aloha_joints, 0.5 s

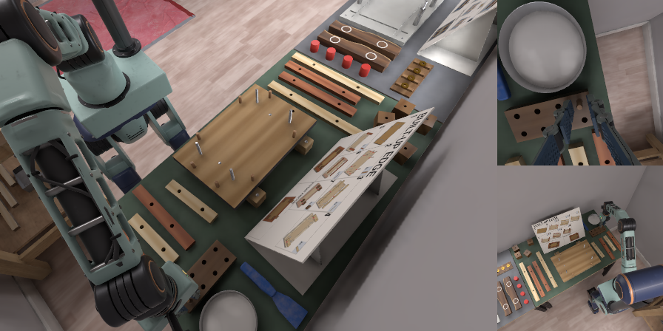R joints 16 51 2 75 -2 55 -21, 616 -150 51, 0 0 -100, 15 -99 0, 26. Torso joints 388. Base. Camera 751 -44 706, -40 29 -87, 66 75 -5
[0.276, 0.883, 0.041, 1.304, -0.038, 0.954, -0.375, 0.19, 0.388, 0.000, 0.000, 0.000]

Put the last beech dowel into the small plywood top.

[0.276, 0.884, 0.041, 1.306, -0.038, 0.950, -0.375, 0.00, 0.388, 0.000, 0.000, 0.000]
